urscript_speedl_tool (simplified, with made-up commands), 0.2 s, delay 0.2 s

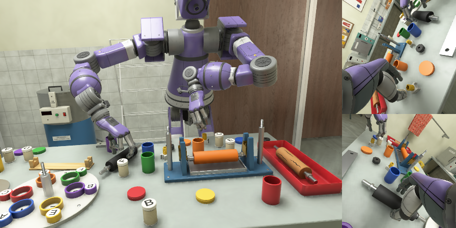R -196 350 750, 0 100 0, 90 0 -43, 53, tips 15 13 124, 24 81 126, 6 82 125, -10 40 66. L 118 308 887, 39 92 -8, 31 -5 95, 28, tips 15 -25 124, 24 -68 125, 6 -68 125, -10 -41 66. Base. Camera 1190, -1 28 96, 100 5 0

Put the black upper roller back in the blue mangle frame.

right: speedl(in_tool([-0.001, 0.003, 0.015, 0.00, 0.00, 0.00]), a=5)
right: rq_move(112)
right: set_thumb([0.000, 0.000, 0.000])
right: set_index([0.000, 0.000, 0.000])
right: set_middle([0.000, 0.000, 0.000])
right: set_ring([0.000, 0.000, 0.000])
left: speedl(in_tool([0.000, 0.000, 0.000, 0.00, 0.00, 0.00]), a=5)
left: rq_move(180)
left: set_thumb([0.000, 0.000, 0.000])
left: set_index([0.000, 0.000, 0.000])
left: set_middle([0.000, 0.000, 0.000])
left: set_ring([0.000, 0.000, 0.000])
set_base([0.000, 0.000, 0.00])
